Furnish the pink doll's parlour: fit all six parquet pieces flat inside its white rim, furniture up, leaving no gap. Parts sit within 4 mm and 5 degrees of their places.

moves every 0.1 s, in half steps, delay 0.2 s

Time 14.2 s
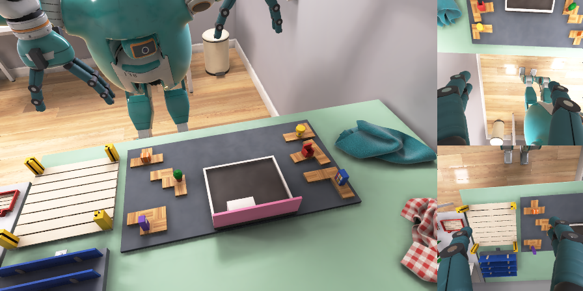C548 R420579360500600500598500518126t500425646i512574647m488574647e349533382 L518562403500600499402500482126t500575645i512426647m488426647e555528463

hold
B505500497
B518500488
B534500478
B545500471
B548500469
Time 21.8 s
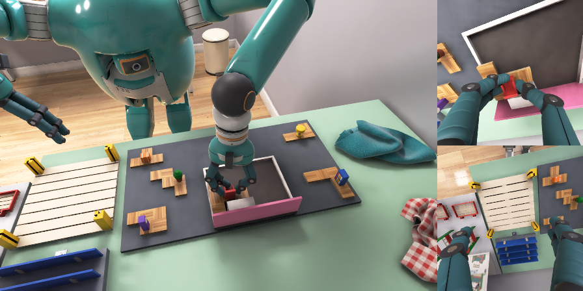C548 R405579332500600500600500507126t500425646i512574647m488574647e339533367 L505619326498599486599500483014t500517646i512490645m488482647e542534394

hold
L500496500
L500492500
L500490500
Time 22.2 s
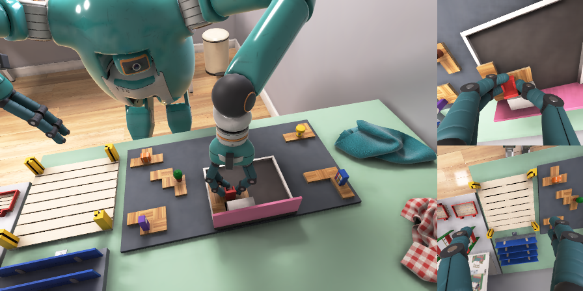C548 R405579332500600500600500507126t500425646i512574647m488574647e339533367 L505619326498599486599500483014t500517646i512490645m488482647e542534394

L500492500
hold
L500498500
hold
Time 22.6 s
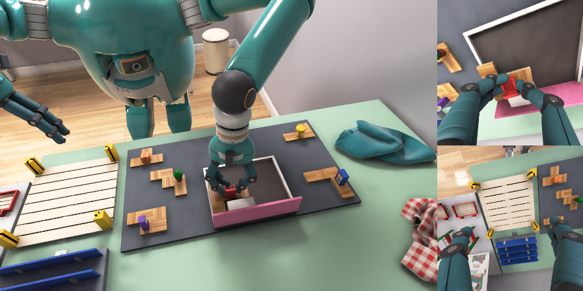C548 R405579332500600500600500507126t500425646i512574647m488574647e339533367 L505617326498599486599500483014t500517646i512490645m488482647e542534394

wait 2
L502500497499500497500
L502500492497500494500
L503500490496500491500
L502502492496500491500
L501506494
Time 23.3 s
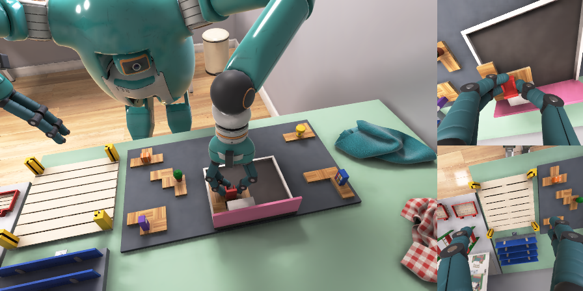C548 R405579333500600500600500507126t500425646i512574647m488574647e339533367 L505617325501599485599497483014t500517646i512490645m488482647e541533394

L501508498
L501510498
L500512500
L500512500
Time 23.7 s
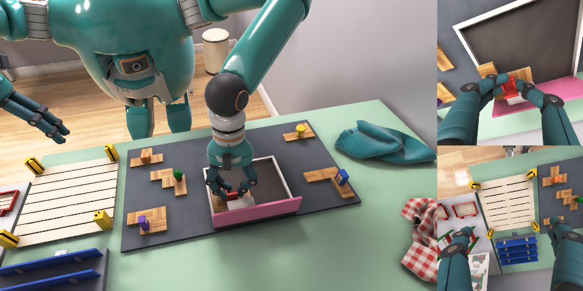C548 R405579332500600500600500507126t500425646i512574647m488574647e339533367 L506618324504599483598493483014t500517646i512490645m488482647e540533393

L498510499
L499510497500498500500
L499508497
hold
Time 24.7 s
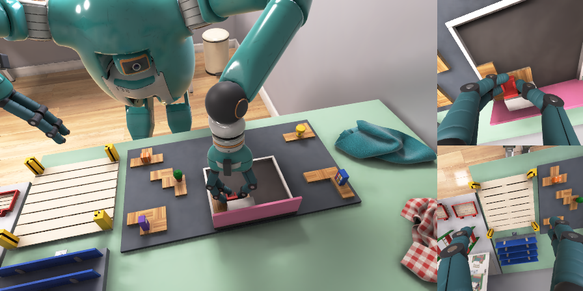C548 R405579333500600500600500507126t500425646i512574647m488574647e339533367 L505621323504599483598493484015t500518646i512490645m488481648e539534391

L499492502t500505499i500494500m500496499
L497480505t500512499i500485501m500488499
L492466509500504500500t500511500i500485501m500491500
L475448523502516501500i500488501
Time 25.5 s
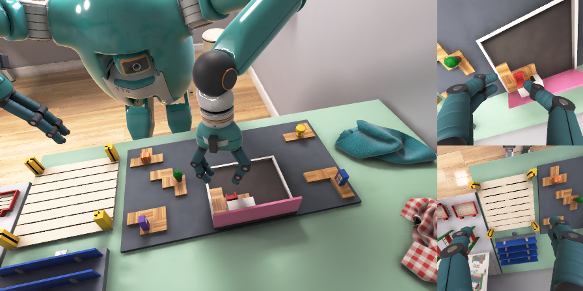C548 R405579333500600500600500507126t500425646i512574647m488574647e339534367 L495608331500599485593494463044t500531646i512471646m488470647e540529395

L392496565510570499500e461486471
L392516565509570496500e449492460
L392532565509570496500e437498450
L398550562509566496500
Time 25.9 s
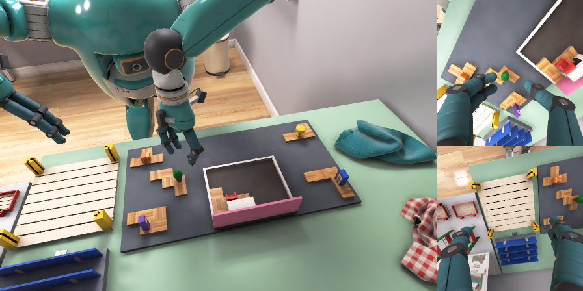C548 R405579333500600500600500507126t500425646i512574647m488574647e339534367 L471607345497600493562496421044t500532646i512470646m488470647e531525389

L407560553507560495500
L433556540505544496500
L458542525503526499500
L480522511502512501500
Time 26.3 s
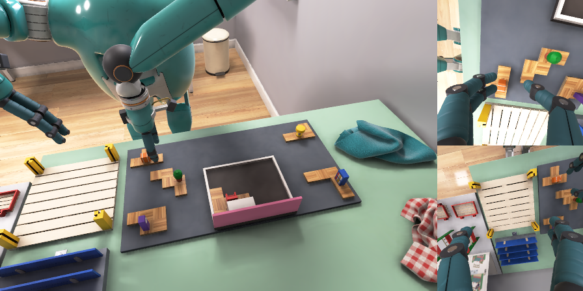C548 R405579332500600500600500507126t500425646i512574647m488574647e339534367 L451619357500600499523499403044t500532646i512470646m488470647e516528378

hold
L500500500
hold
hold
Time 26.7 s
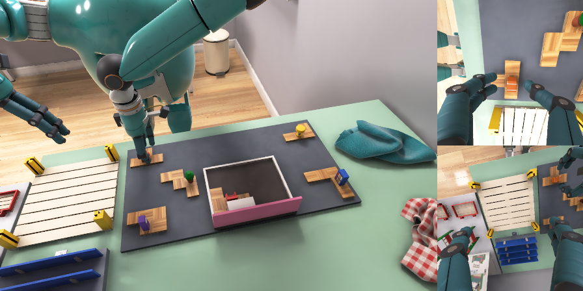C548 R405579333500600500600500507126t500425646i512574647m488574647e339534367 L448621359500600500517500401044t500532646i512470646m488470647e514530376

L496498495
L491496492
L489494491
L488494493
hold
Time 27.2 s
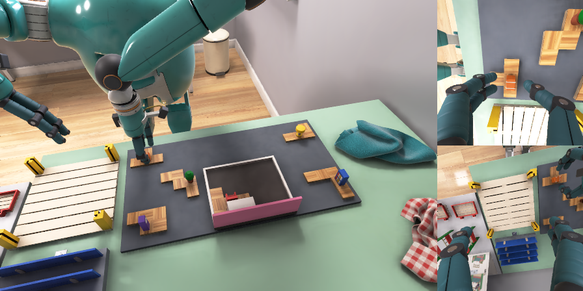C548 R405579333500600500600500507126t500425646i512574647m488574647e339534367 L447621357500600500517500402044t500532646i512470646m488470647e512530375

hold
hold
L498510499498500499500t500491500i500508500m500509500
L497520498t500488500i500512500m500512500
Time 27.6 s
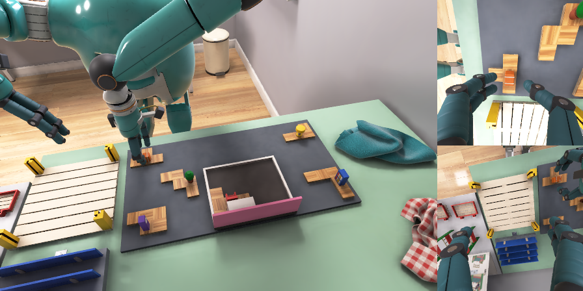C548 R405579333500600500600500507126t500425646i512574647m488574647e339534367 L446620357500600500517500402044t500532646i512470646m488470647e511530375

L498524499t500488500i500512500m500512500
L500520500t500488500i500512500m500512500
L500512500t500497499i500502499m500503499
Lt500492497i500505498m500506498
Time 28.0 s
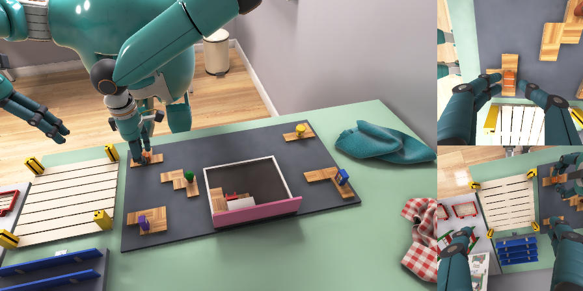C548 R405579332500600500600500507126t500425646i512574647m488574647e339534367 L445624356500600499517499402021t500520646i512481647m488481647e510532374

Lt500488495i500508497m500509497
Lt500486495i500510497m500511497
Li500510497m500510496
Lm500510496
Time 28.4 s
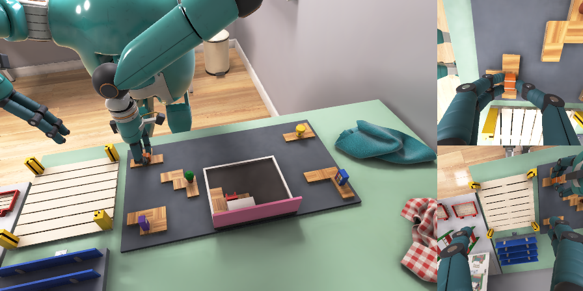C548 R405579333500600500600500507126t500425646i512574647m488574647e339534367 L445625356500600499517499402013t500515645i512484646m488485646e510532373

hold
hold
L511482497500514500500
L522462494500534500500e527482518
L540444491502562501500e546480529
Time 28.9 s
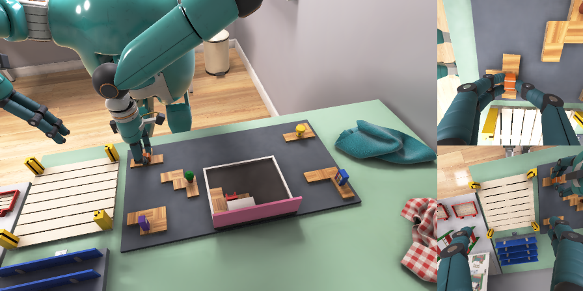C548 R405579332500600500600500507126t500425646i512574647m488574647e339534367 L446624356500600499513499401013t500515645i512485646m488485646e511532374

L556436486502586501500e563488536
L567448483502600501500e567500536
L569466484500606500500e562510533
L569482484500608500500e557518530
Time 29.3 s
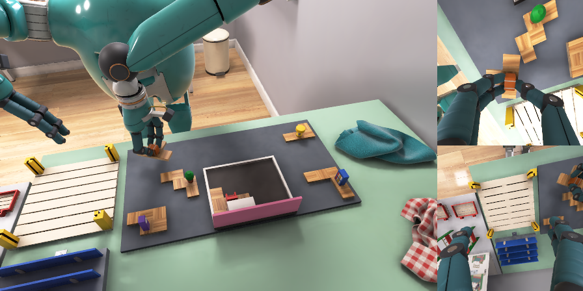C548 R405579333500600500600500507126t500425646i512574647m488574647e339533367 L458612354500600500456500410013t500515645i512485646m488485646e523529381

L570494482500608500500e554518531
L570500482500608500500e549520531
L571500485500608500500e546516533
L571500485500608500500
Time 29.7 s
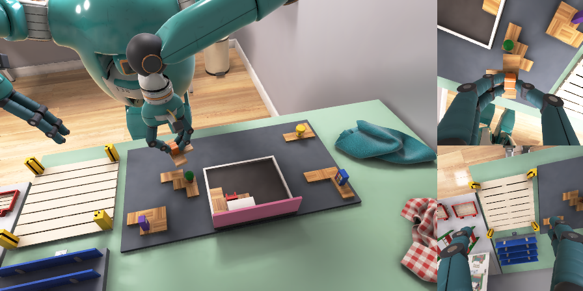C548 R405579333500600500600500507126t500425646i512574647m488574647e339533367 L473609350500600500405500469013t500515645i512485646m488485646e535533388

L570500482500610500500
L567502483499608502500e542534531
L569500484497604501500e538528533
L569508484497602501500e531520531
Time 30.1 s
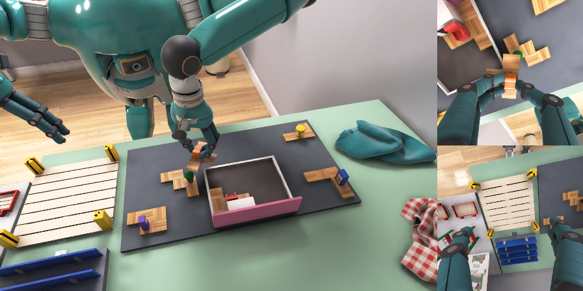C548 R405579333500600500600500507126t500425646i512574647m488574647e339534367 L489609347500600499412500547013t500515645i512485646m488485646e545538395

L565524484500602500500e525516526
L556540486500588500500
L540542491497562501500
L523532497497536501500
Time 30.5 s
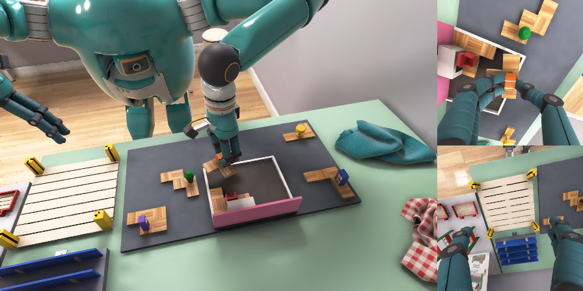C548 R405579333500600500600500507126t500425646i512574647m488574647e339533367 L503614343500600499465501594013t500515645i512485646m488485646e551543401

L508514498500516500500
L501504498
hold
hold
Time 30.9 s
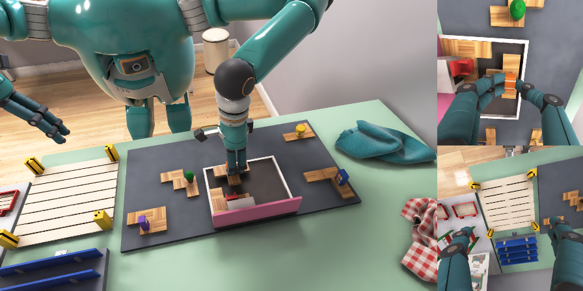C548 R405579333500600500600500507126t500425646i512574647m488574647e339533367 L506619343499600499481501598013t500515645i512485646m488485646e552545402

L504494505
L509490508
L512490511497498501500
L512496511
L508504507
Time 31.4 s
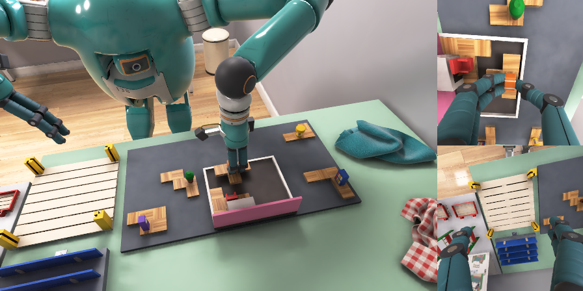C548 R405579332500600500600500507126t500425646i512574647m488574647e339533367 L508617344499600498481501598013t500515645i512485646m488485646e553544404

L503510502
hold
hold
hold
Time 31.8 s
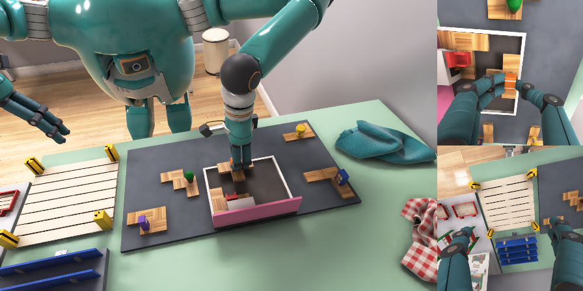C548 R405579332500600500600500507126t500425646i512574647m488574647e339533367 L509618345499600497480502598013t500515645i512485646m488485646e554545406

L498502499
L498506499499500497500
L499508497
L500510500
L502512501
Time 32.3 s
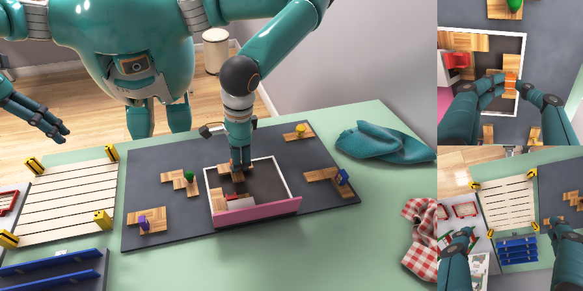C548 R405579332500600500600500507126t500425646i512574647m488574647e339533367 L509619345500600497480503598013t500515645i512485646m488485646e553545405

L501512503
L499510502
L498510503
hold
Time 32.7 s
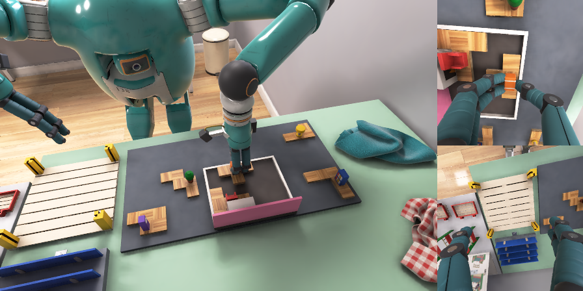C548 R405579333500600500600500507126t500425646i512574647m488574647e339533367 L509622345500600497480503598013t500515645i512485646m488485646e553546405

hold
Lt500491496i500507497m500508497
L502500501t500497499i500502499m500503499
Lt500501500i500499500m500499500
L500500500t500502500i500498500m500498500
L500498500t500503500i500497500m500497500
L500494500t500504500i500496500m500496500
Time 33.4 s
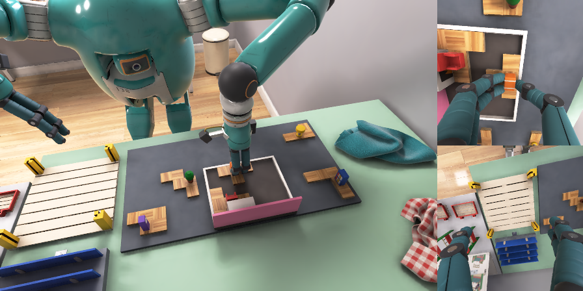C548 R405579333500600500600500507126t500425646i512574647m488574647e339534367 L509622346500600497480503598016t500516645i512483646m488483646e554546405

L498488499t500512500i500488500m500488500
L491482500t500513500m500488500
L463482493i500491500
L429484487503500499500e464490450
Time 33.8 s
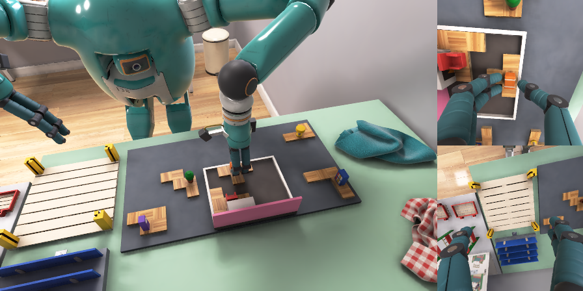C548 R405579333500600500600500507126t500425646i512574647m488574647e339533367 L508620346500600497480503598036t500527645i512474646m488474647e553545405

L404490482504500500500e447490431
L396494480
L410498483503498499500
L433500489
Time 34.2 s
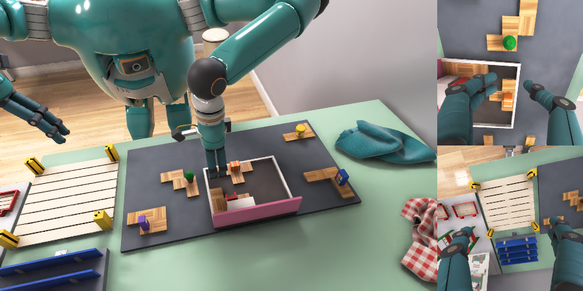C548 R405579332500600500600500507126t500425646i512574647m488574647e339533367 L489618342500600499480501598044t500531645i512470646m488470647e544544392

L463498493
hold
hold
hold
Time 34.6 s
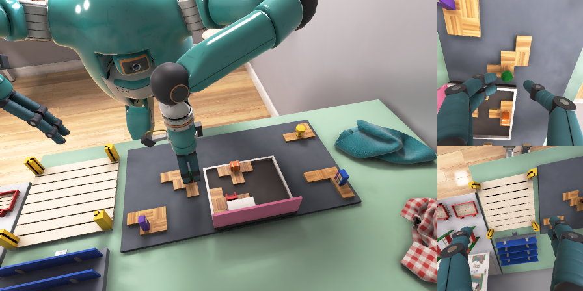C548 R405579332500600500600500507126t500425646i512574647m488574647e339533367 L480617340500600500479500598045t500531645i512470646m488470647e538544385

L498504496t500497500i500503500m500504500
L495510493502500501500t500489500i500511500m500512500
L497516494t500489500m500512500
L499522497t500489500i500511500m500512500
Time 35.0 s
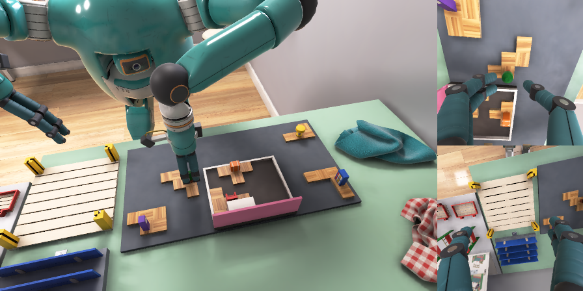C548 R405579333500600500600500507126t500425646i512574647m488574647e339533367 L479618340500600500479500598037t500528645i512473646m488474647e537545385

L500522500i500510500m500505500
L500518500t500496500i500504500m500505500
L500510500t500496500i500504500m500504500
Lt500498499i500501499m500502499
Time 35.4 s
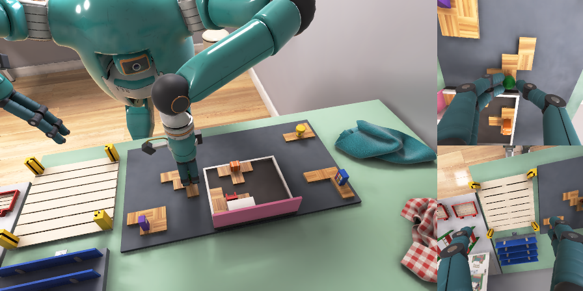C548 R405579333500600500600500507126t500425646i512574647m488574647e339533367 L479623339500600501479499598016t500517645i512484646m488484647e537547384

L500502500t500495498i500504498m500504498
Lt500491496i500507497m500506497
Lt500492497
Lt500492497
L500498500
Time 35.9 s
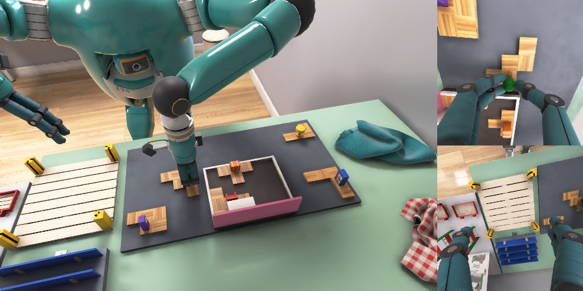C548 R405579333500600500600500507126t500425646i512574647m488574647e339533367 L479623339500600501479499598013t500516645i512485646m488486646e537547384

L500482500
L501464498500496500500
L504444498500480500500e504468514
L508434498500458500500
L513436498500430500500
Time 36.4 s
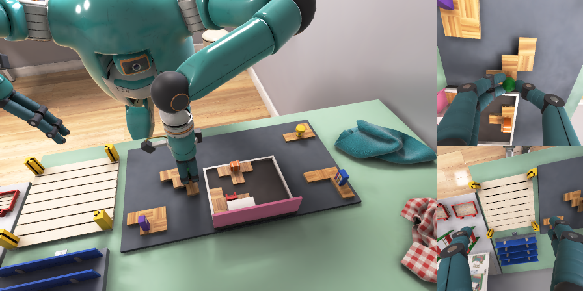C548 R405579332500600500600500507126t500425646i512574647m488574647e339534367 L479618339499600501476499597013t500516645i512485646m488486646e537544385

L516448496500408500500
L519472495501396498500t500491497i500507498m500506498e505480512
L517492494501390498500t500490496i500508498m500507498e502484508
L517500494499390497500t500489495i500509497m500508497e502486508
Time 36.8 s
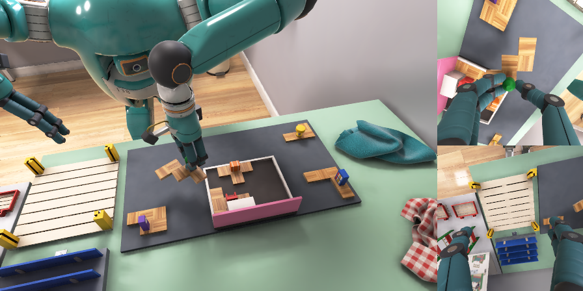C548 R405579333500600500600500507126t500425646i512574647m488574647e339534367 L482606338499600500428499569013t500516645i512485646m488486646e538538389

L519502495499390497500t500489495i500510496
L519498495501390498500t500488495m500509497
L520500493501390498500t500489496
L518502492501390498500e501492505
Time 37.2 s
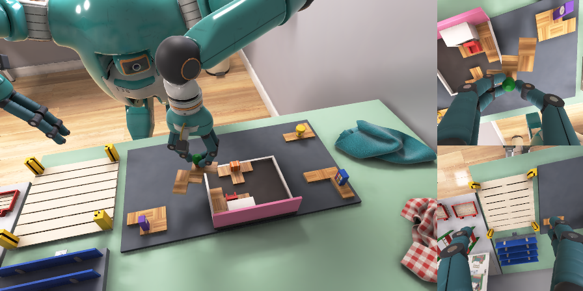C548 R405580332500600500600500507126t500425646i512574647m488574647e339534367 L486605337500600499400500493012t500515644i512485646m488486646e539536390

L517500494501390498500e499486506
L517498494501390498500
L519500495501392498500
L517500494501396498500
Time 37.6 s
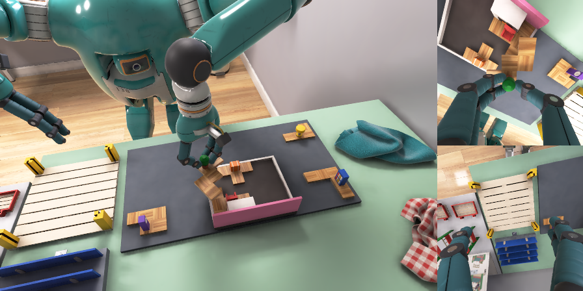C548 R405580332500600500600500507126t500425646i512574647m488574647e339534367 L490605336501600500437501422012t500515645i512485646m488487646e539535391

L515500495501408498500
L511502497501434498500e498490503
L508508498500460500500
L503524499500482500500t500490496i500508497m500507498
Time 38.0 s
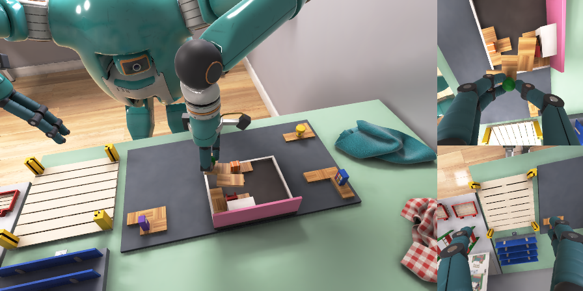C548 R405579332500600500600500507126t500425646i512574647m488574647e339534367 L494605335500600502504501400012t500515645i512485646m488487646e539534392

L500544500t500492497i500507498m500505498
L500548500
L500540500
L499522502
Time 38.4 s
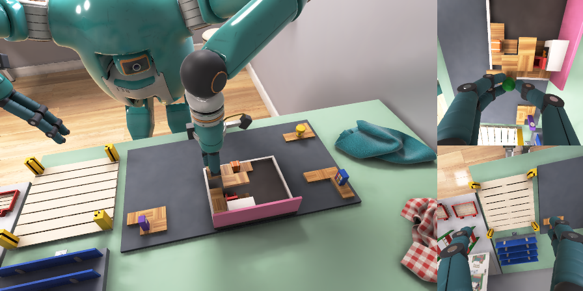C548 R405579332500600500600500507126t500425646i512574647m488574647e339534367 L495612334500600502517502401012t500515645i512485646m488486646e539536391

hold
hold
hold
L499502497
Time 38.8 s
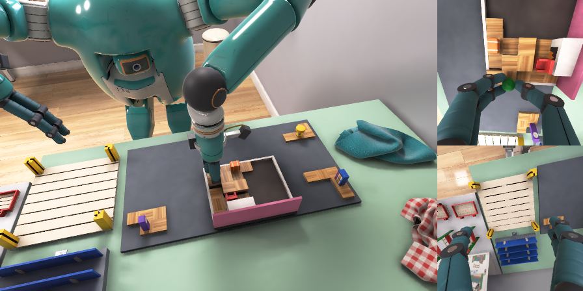C548 R405579333500600500600500507126t500425646i512574647m488574647e339534367 L495616335500600502517502401012t500515645i512485646m488486646e539537390

L499504497499502495500
L498506499497502494500
L498508499
L500512500
L500512500
